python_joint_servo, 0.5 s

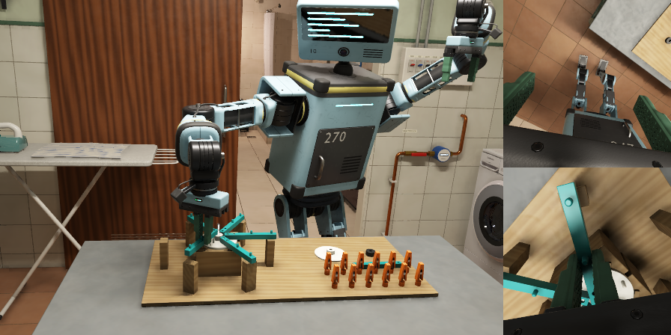R joints 82 82 -72 69 -92 86 38, 389 -678 986, 0 0 -100, -78 -62 0, 13. L joints 143 28 -86 82 124 -115 63, 404 154 1373, 0 0 -100, 0 -100 0, 110. Torso joints 495. Base. Camera 1293 -1052 1445, -84 47 -27, 47 88 4
right.servo_j([1.424, 1.425, -1.257, 1.198, -1.601, 1.498, 0.667])
right.gripper.move(0.013)
left.servo_j([2.492, 0.495, -1.502, 1.434, 2.168, -2.011, 1.102])
left.gripper.move(0.110)
torso.move(0.495)
base.move(0.000, 0.000, 0.000)

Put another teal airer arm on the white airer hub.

right.servo_j([1.397, 1.416, -1.266, 1.183, -1.593, 1.463, 0.661])
right.gripper.move(0.000)
